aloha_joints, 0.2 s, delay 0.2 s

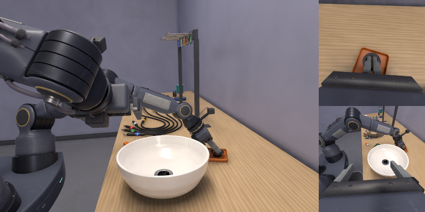R joints 17 10 -1 93 39 86 72, 426 -203 295, 8 86 -51, 100 -10 -1, 110. L joints -22 74 -44 50 39 28 159, 789 120 31, 63 -7 -77, -12 -99 0, 5. Torso joints 449. Camera 497 -664 416, 8 97 -23, 99 -9 -5
[-0.389, 1.296, -0.769, 0.866, 0.678, 0.496, 2.770, 0.04, 0.292, 0.172, -0.012, 1.625, 0.677, 1.507, 1.248, 1.00, 0.449]

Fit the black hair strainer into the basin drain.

[-0.432, 1.230, -0.782, 0.916, 0.666, 0.520, 2.767, 0.00, 0.292, 0.172, -0.012, 1.626, 0.677, 1.507, 1.248, 1.00, 0.449]
